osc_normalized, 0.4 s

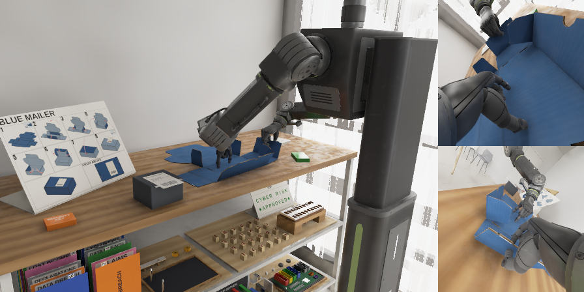R 511 -198 47, 1 22 -97, 5 97 22, 5, tips 14 26 89, 16 48 87, 5 38 52, -9 36 47, -18 36 42. L 530 43 13, 1 0 -100, -28 96 0, 47, tips 12 1 104, 13 -81 105, 5 -37 63, -8 -34 55, -17 -33 50. Base. Camera -535 965 487, 74 -62 -27, -64 -77 2

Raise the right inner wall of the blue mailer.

[-0.012, 0.104, 0.226, -0.200, 0.002, 0.003, 1.00, 0.008, 0.029, -0.011, 0.003, -0.025, 0.000, 0.000, 0.000, 0.000, 0.000, 0.000, 0.000, 0.000, 0.000, 0.000, -0.001, -0.003, 0.000, 0.000, 0.000, 0.000, 0.20, 0.000, 0.000, 0.000, 0.000, 0.000, 0.000, 0.000, 0.000, 0.000, 0.000, 0.000, 0.000, 0.000, 0.000, 0.000, 0.000, 0.000, 0.000]
